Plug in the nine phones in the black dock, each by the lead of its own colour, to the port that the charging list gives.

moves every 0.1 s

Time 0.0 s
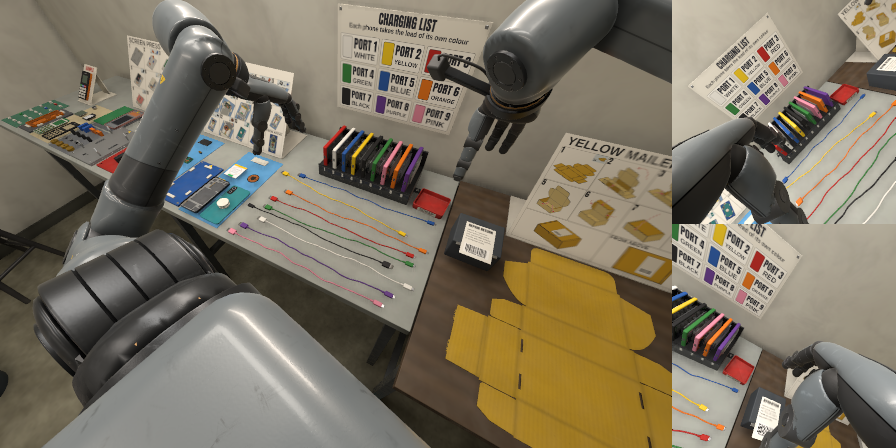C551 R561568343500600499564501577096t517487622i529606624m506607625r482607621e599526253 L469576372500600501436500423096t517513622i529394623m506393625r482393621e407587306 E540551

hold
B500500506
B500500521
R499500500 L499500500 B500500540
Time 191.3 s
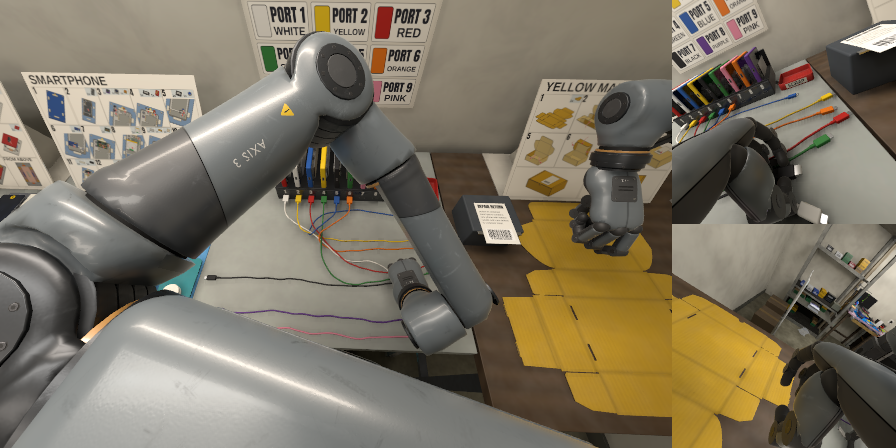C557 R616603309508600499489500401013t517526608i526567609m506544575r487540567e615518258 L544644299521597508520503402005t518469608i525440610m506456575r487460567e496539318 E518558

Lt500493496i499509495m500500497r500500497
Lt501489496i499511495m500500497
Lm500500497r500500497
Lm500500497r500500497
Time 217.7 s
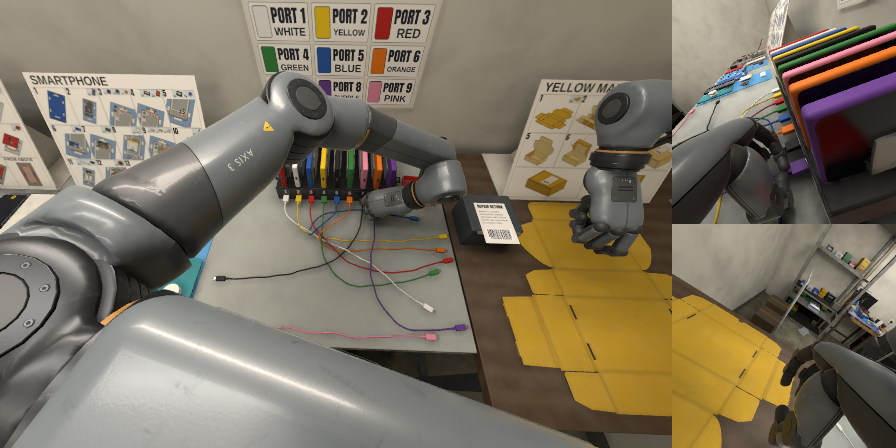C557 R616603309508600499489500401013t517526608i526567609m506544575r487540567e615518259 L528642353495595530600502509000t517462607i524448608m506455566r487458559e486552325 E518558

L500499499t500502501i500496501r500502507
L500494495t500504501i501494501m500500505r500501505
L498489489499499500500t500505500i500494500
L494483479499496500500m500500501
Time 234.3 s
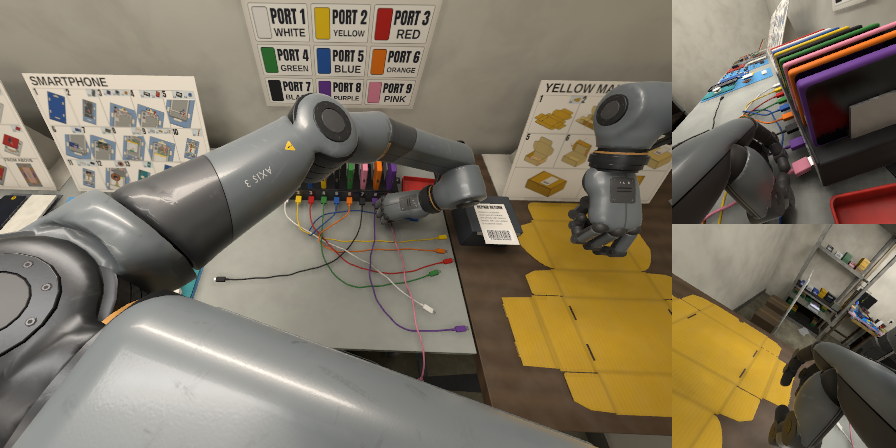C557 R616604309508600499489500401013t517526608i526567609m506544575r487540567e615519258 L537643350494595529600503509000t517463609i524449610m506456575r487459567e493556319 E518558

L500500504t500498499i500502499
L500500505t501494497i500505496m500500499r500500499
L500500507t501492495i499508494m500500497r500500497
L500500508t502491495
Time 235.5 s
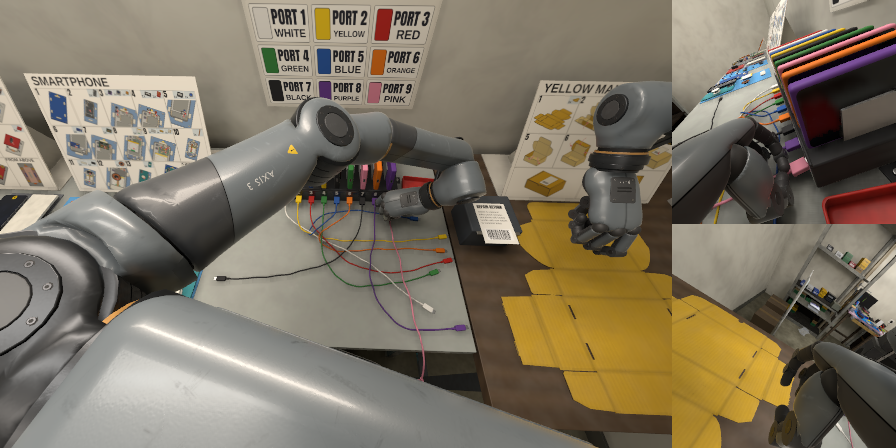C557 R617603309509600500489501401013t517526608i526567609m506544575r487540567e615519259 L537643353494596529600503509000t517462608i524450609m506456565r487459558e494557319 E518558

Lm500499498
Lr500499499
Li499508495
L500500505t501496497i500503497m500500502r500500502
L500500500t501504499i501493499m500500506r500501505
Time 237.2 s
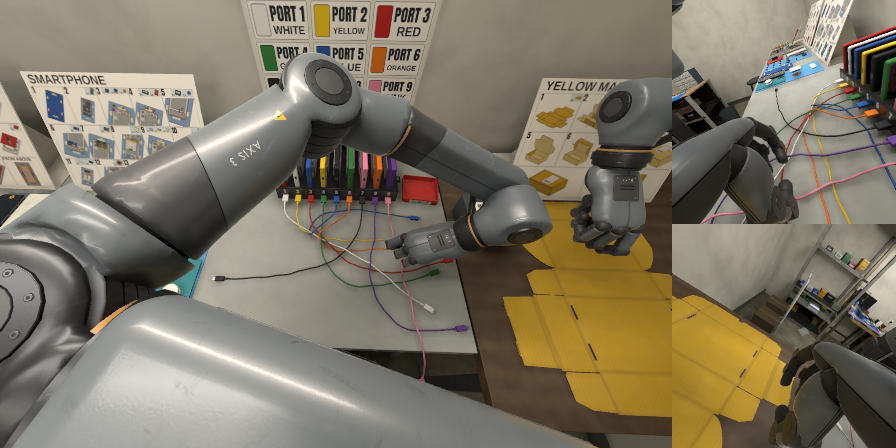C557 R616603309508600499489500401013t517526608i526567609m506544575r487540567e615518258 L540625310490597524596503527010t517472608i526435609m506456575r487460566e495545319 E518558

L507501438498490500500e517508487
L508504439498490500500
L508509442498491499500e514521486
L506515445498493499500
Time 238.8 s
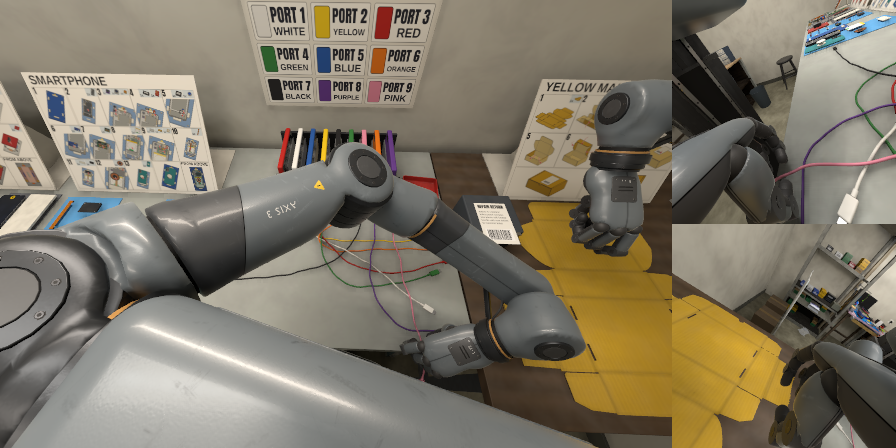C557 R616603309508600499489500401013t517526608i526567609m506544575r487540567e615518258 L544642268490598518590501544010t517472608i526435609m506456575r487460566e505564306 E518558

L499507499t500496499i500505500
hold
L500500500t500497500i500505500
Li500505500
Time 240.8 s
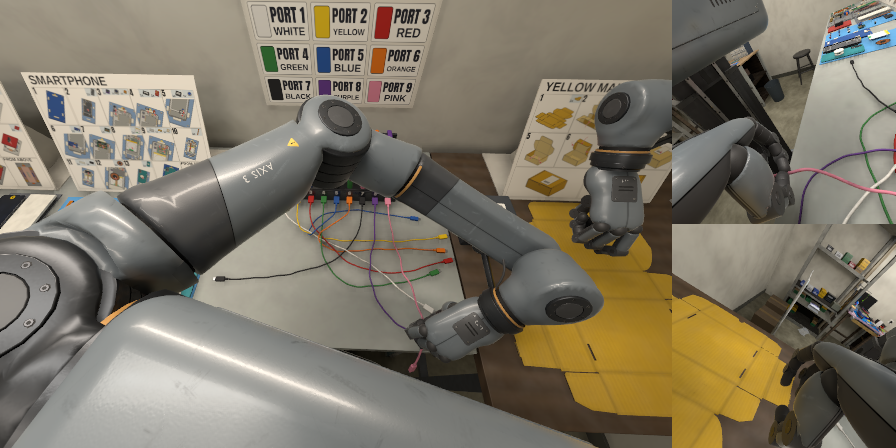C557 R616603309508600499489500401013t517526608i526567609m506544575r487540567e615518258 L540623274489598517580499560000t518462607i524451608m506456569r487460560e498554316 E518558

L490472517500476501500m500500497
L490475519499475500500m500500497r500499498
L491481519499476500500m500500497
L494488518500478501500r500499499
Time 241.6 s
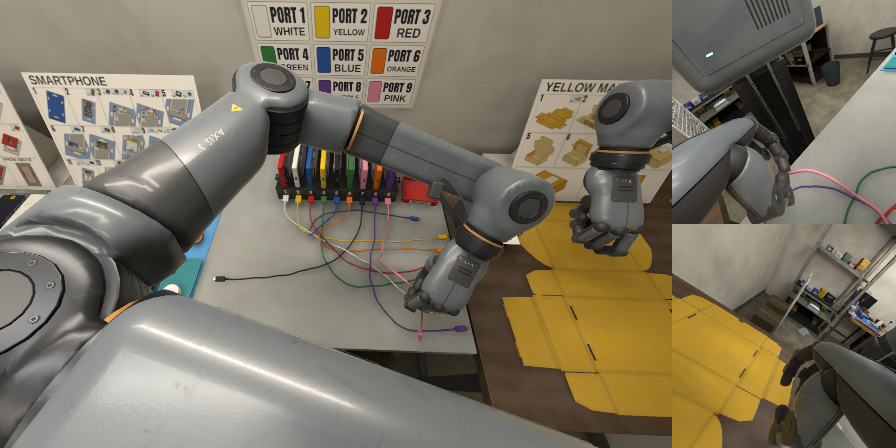C557 R616603309508600499489500401013t517526608i526567609m506544575r487540567e615518258 L536613285482598509541500591000t518462607i524451608m506455563r486458557e479550328 E518558

hold
hold
hold
hold
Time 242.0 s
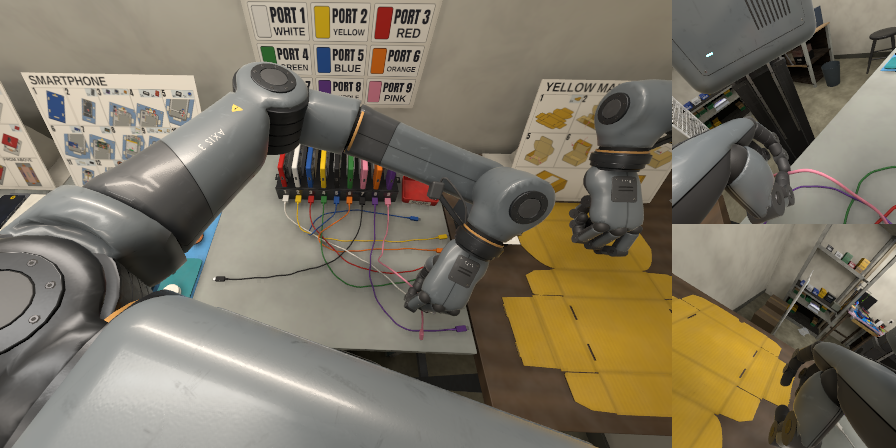C557 R616603309508600499489500401013t517526608i526567609m506544575r487540567e615518258 L536613285482598509541500591000t518462607i524451608m506455563r486457556e479550328 E518558

hold
hold
L503497502500496500500
L506495505500491500500
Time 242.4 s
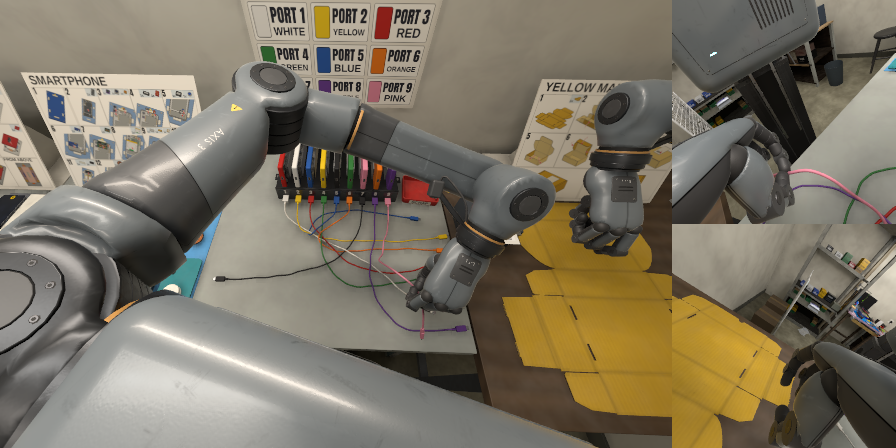C557 R616603309508600499489500401013t517526608i526567609m506544575r487540567e615518258 L536613285481598508539500592000t518462607i524451608m506455563r486457556e478550328 E518558

L512493510500484500500
L518493516500479500500
L521500519500476500500
L520509520500476500500
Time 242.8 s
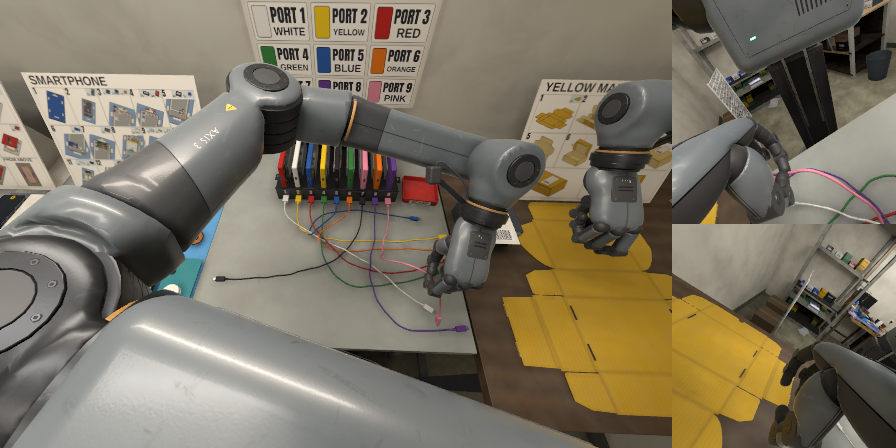C557 R616603309508600499489500401013t517526608i526567609m506544575r487540567e615518258 L543611291479598503511500599000t518462607i524451608m506455563r486457556e477551328 E518558

L512520517500476500500
L503528513500476499500
L494532509500478499500
L488531505500481499500
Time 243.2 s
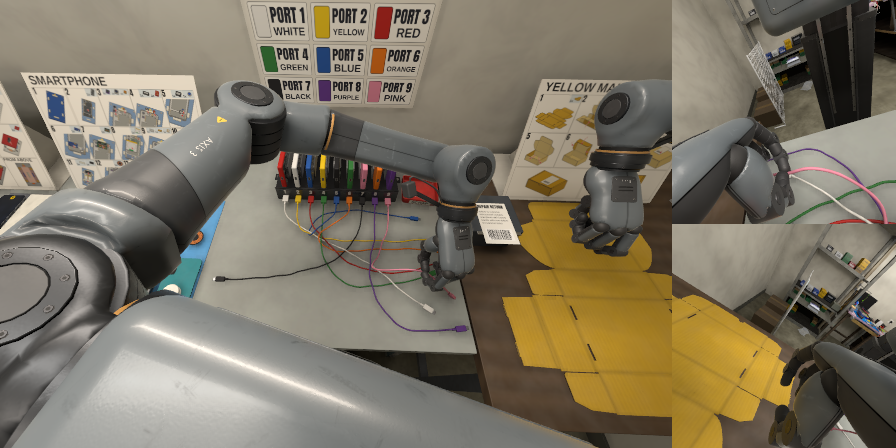C557 R616603309508600499489500401013t517526608i526567609m506544575r487540567e615518258 L545623297480598494473500596000t518462607i524451608m506455563r486457556e469557330 E518558

L486531503500487500500
L485530502500493500500
L484529501
L483527501
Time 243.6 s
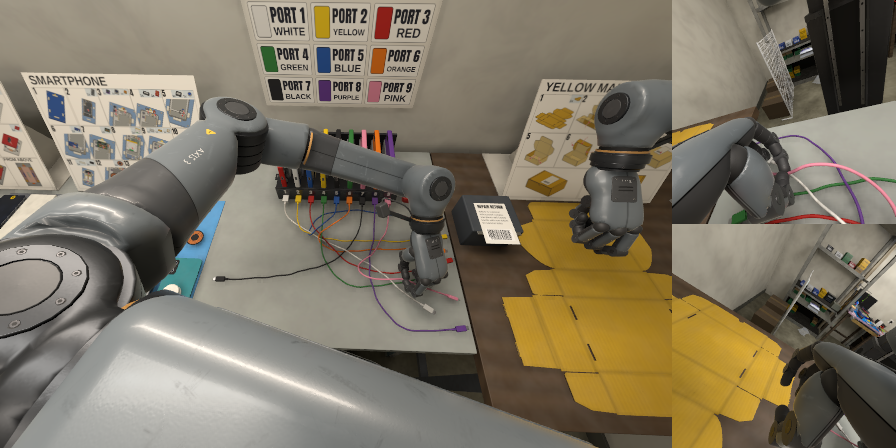C557 R616603309508600499489500401013t517526608i526567609m506544575r487540567e615518258 L539636298481598492463500593000t518461607i524451608m506455563r486457556e461563330 E518558

L484523500
L486517500
L490510500
L494505500
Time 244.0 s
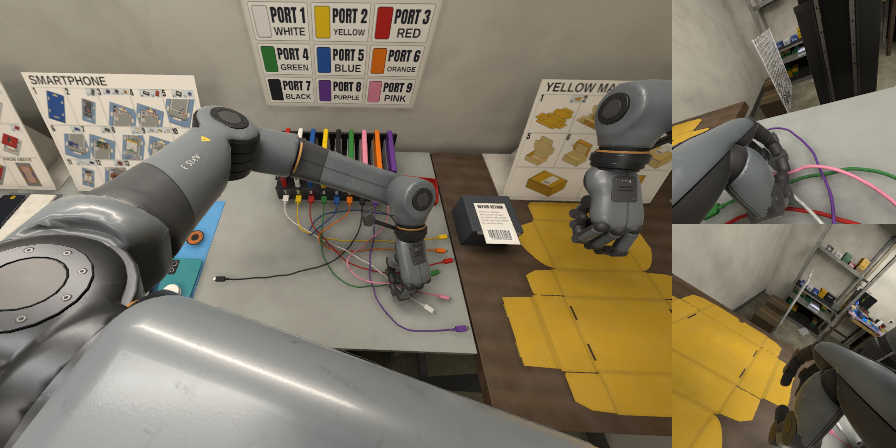C557 R616603309508600499489500401013t517526608i526567609m506544575r487540567e615518258 L534642298481598492463500593000t518461607i524451608m506455563r486457556e457566330 E518558

L497502500
hold
hold
L500500500
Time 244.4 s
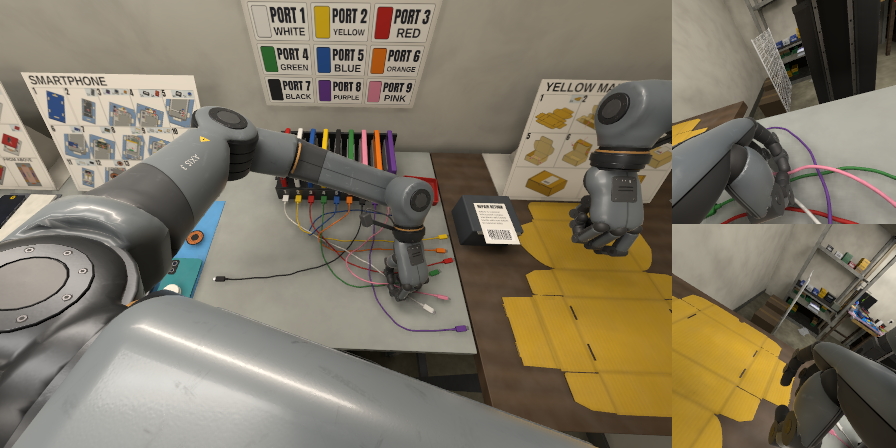C557 R616603309508600499489500401013t517526608i526567609m506544575r487540567e615518258 L533643298481598492464500593000t518461607i524451608m506455563r486457556e456566330 E518558

hold
hold
hold
hold
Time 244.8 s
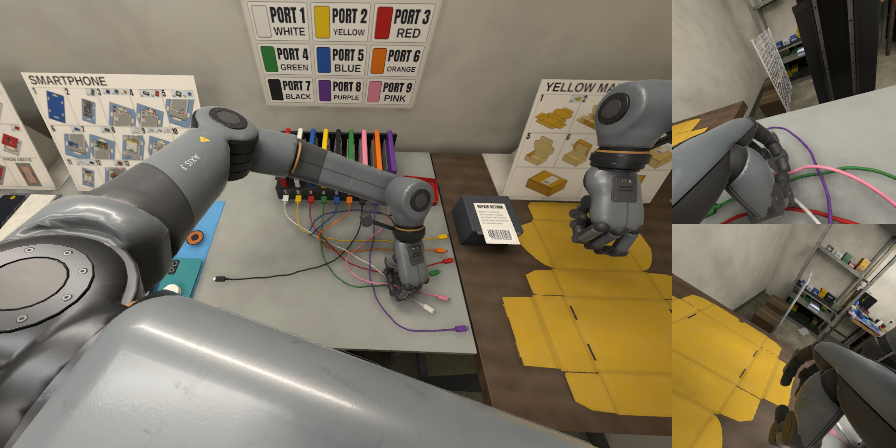C557 R616603309508600499489500401013t517526608i526567609m506544575r487540567e615518258 L533643298481598492464500593000t518461607i524451608m506455563r486457556e456566330 E518558

hold
hold
hold
hold
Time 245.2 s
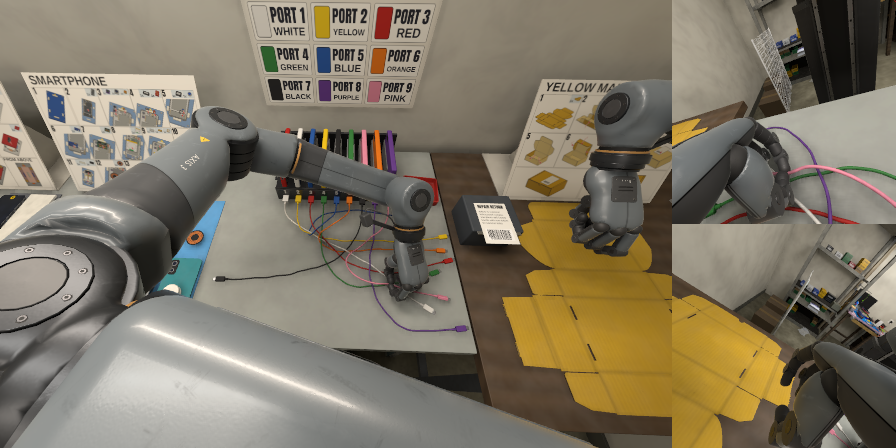C557 R616603309508600499489500401013t517526608i526567609m506544575r487540567e615518258 L533643298481598492464500593000t518461607i524451608m506455563r486457556e456566330 E518558

hold
hold
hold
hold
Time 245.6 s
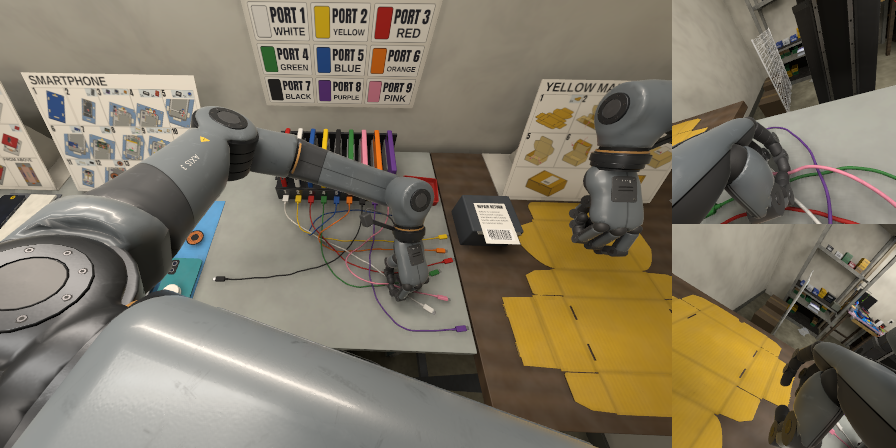C557 R616603309508600499489500401013t517526608i526567609m506544575r487540567e615518258 L533643298481598492464500593000t518461607i524451608m506455563r486457556e456566330 E518558

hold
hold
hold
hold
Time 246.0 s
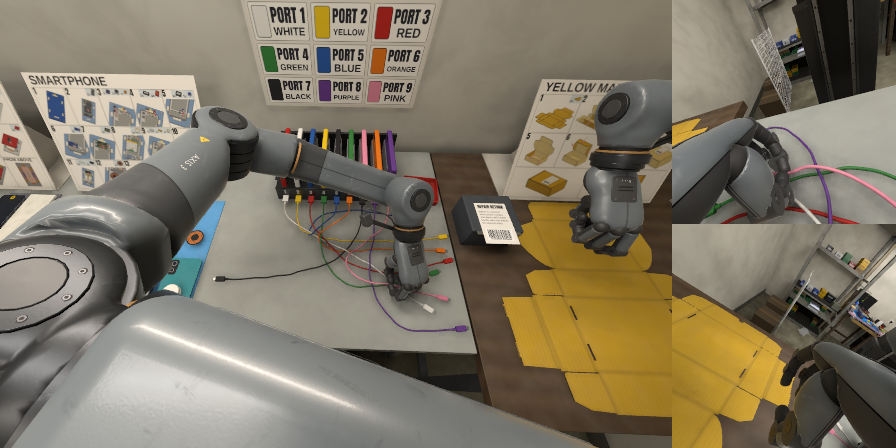C557 R616603309508600499489500401013t517526608i526567609m506544575r487540567e615518258 L533643298481598492464500593000t518461607i524451608m506455563r486457556e456566330 E518558

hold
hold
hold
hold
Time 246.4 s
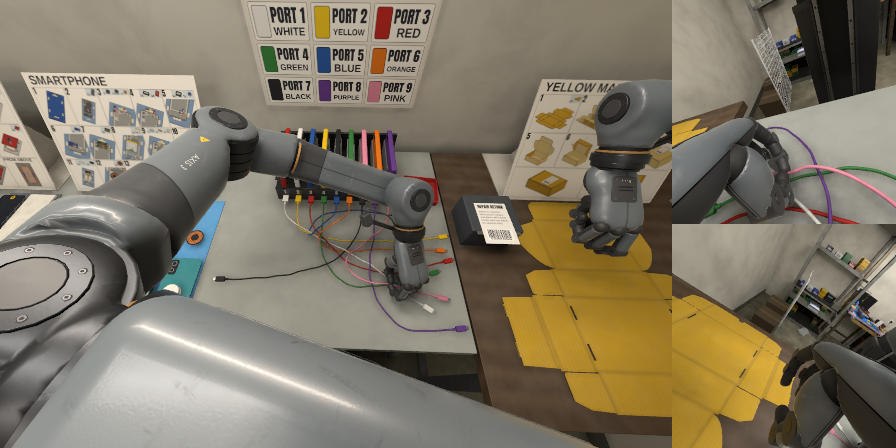C557 R616603309508600499489500401013t517526608i526567609m506544575r487540567e615518258 L533643298481598492464500593000t518461607i524451608m506455563r486457556e456566330 E518558

Lt501492495i499507494m500500501r500500501
Lt500500498i500497498m500501505r500501505
Lt500508500i501487500m500500508r501504507
Lt500511501i502485501m500499507r500502507
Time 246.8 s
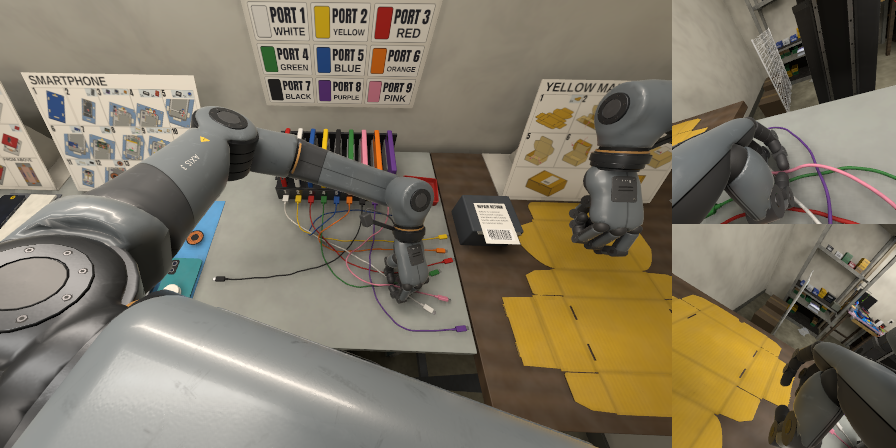C557 R616603309508600499489500401013t517526608i526567609m506544575r487540567e615518258 L533643298481598492464500593000t517465606i525443608m506456570r487460562e456566330 E518558

Lt500511502i501487502m500500506r500500506
Lt500505501i501495501m500501504r500499504
Lt500501500r500500502
Li500501500
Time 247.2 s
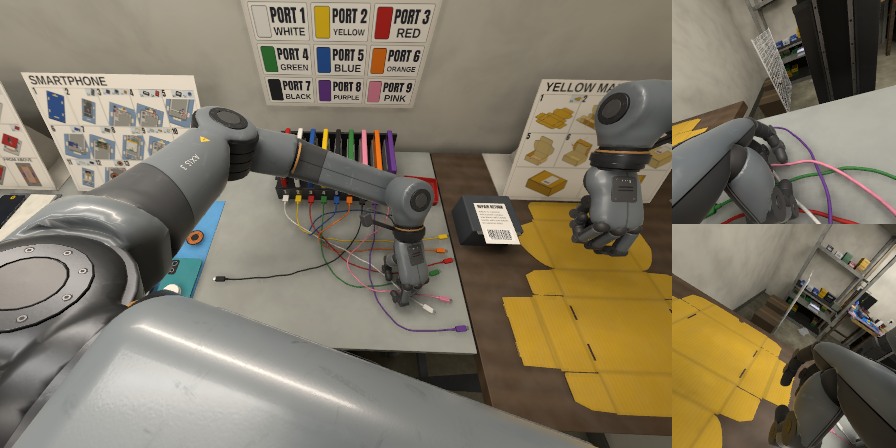C557 R616603309508600499489500401013t517526608i526567609m506544575r487540567e615518258 L533643298481598492464500593010t517472607i526435609m506456574r487460567e456566330 E518558

L500498500
L500496500
L499492500
L499487501
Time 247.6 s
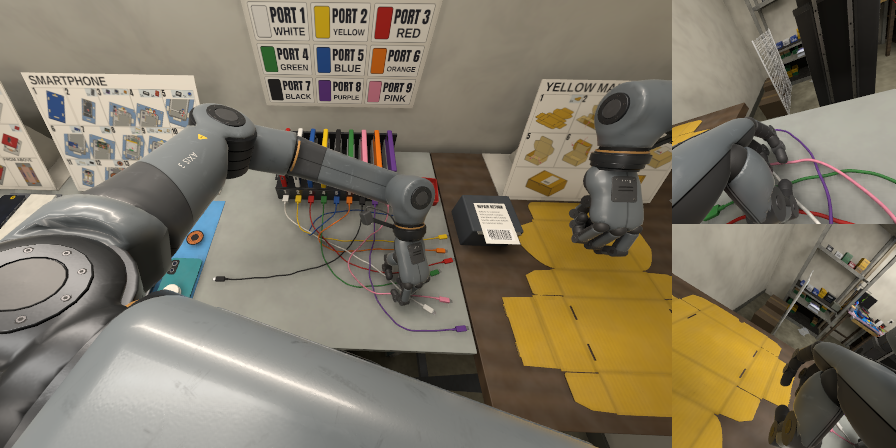C557 R616603309508600499489500401013t517526608i526567609m506544575r487540567e615518258 L533640298481598492464500593010t517472607i526435609m506456575r487460567e456565330 E518558

L498483502
L497482502501501500500
L496482502502505499500
L495482503504510497500
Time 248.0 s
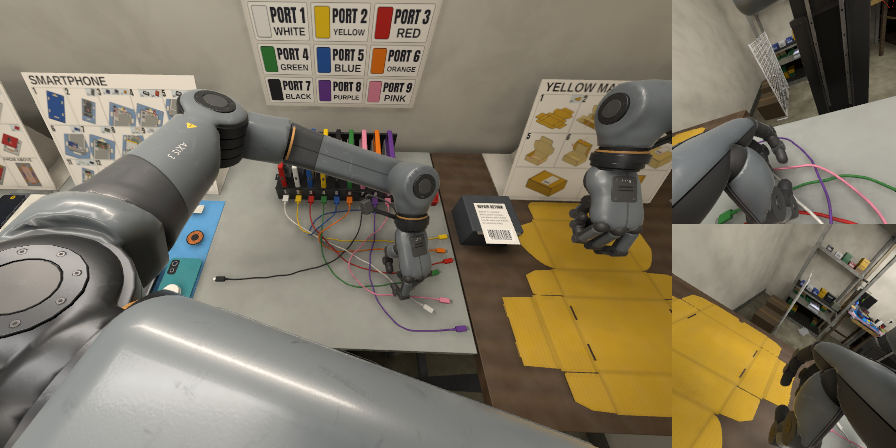C557 R616603309508600499489500401013t517526608i526567609m506544575r487540567e615518258 L532633299482598496468499595010t517472607i526435609m506456575r487460567e454561331 E518558

L493483503507515495500
L492483503509519493500
L492484503510520493500
L491484504510521493500
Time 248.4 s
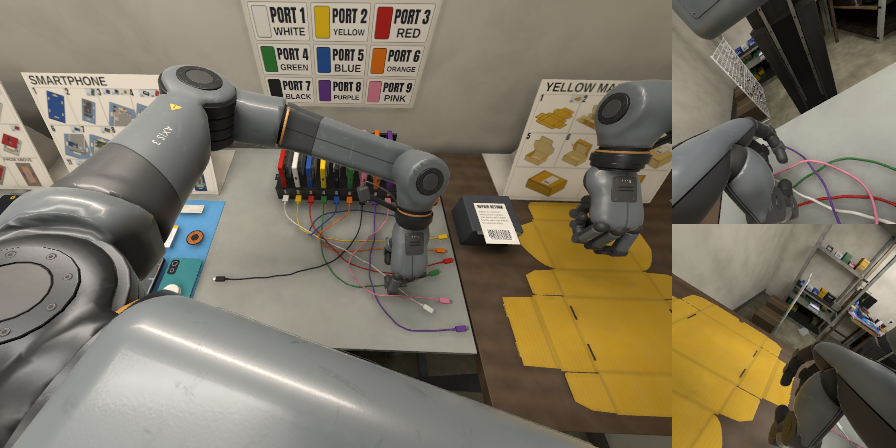C557 R616603309508600499489500401013t517526608i526567609m506544575r487540567e615518258 L528626301493599513495487599010t517472607i526435609m506456575r487460567e453553333 E518558

L490484506509521493500
L489485506509521493500
L489486506510521494500
L488487507510521494500
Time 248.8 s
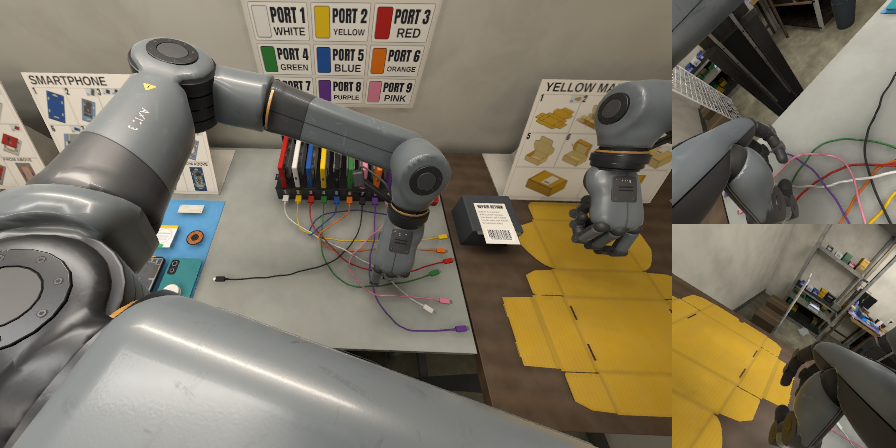C557 R616603309508600499489500401013t517526608i526567609m506544575r487540567e615518258 L524619305510596527524471593010t517472607i526435609m506456575r487460567e449546333 E518558

L488487508510520493500
L488488508509521493500
L487489508509521493500
L487489509510521493500
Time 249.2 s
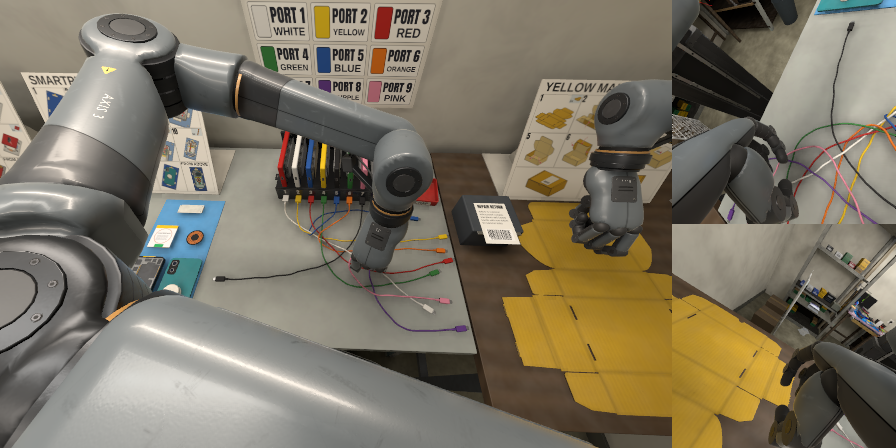C557 R616603309508600499489500401013t517526608i526567609m506544575r487540567e615518258 L520614309531589534547455576010t517472607i526435609m506456575r487460567e441540332 E518558

L487489510510521493500
L487490510510520493500
L487491511510520493500
L487491511510521494500
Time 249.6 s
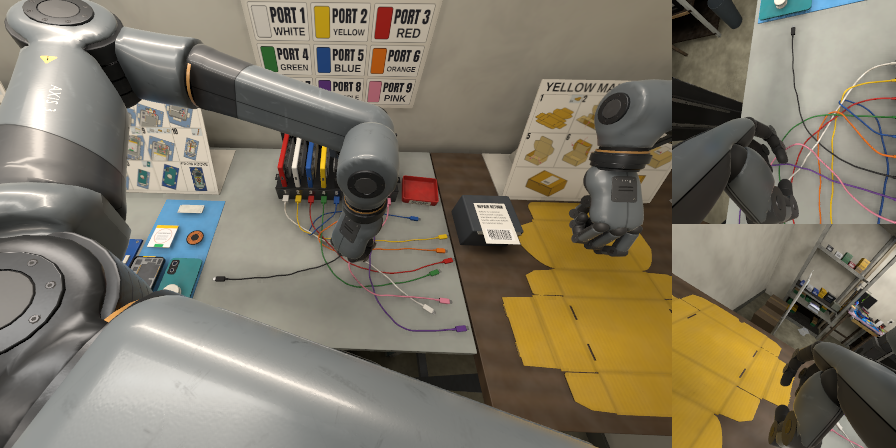C557 R616603309508600499489500401013t517526608i526567609m506544575r487540567e615518258 L515609314551579534561439550010t517472607i526435609m506456575r487460567e430535329 E518558

L486492511509521494500
L487492512509520493500
L488493511510520493500
L490495509509520493500
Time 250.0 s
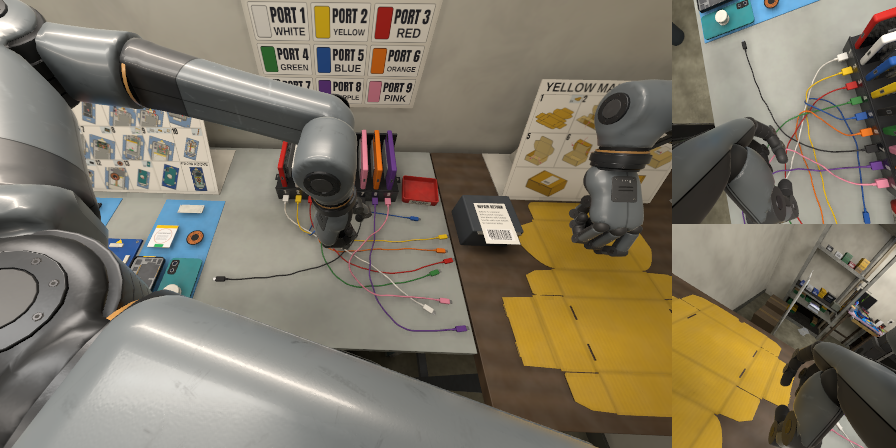C557 R616603309508600499489500401013t517526608i526567609m506544575r487540567e615518258 L510606318568568526565427521010t517472607i526435609m506456575r487460567e416532322 E518558

L493497506507516494500
L495498504505510496500
L498498502503505498500
hold
